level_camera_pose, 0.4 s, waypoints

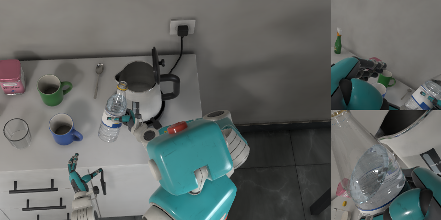R -100 1543 707, -97 2 22, 21 49 85, 56, tips 10 0 83, 13 67 82, 2 64 83, -9 65 81, -19 69 67. L -154 1437 505, 44 28 85, 87 12 -48, 63, tips 10 8 81, 14 -69 82, 3 -70 83, -8 -70 80, -19 -69 68. Camera 1745, 4 91 42, 100 -4 0
R475886427403502522521549585056t500500500i500500500m500500500r500500500l500500500 L461859376544528585587512452063t500500500i500500500m500500500r500500500l500500500

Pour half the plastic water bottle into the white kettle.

R475882430403494525514570570041t503533497i501483502m501486499r501491501l500500501
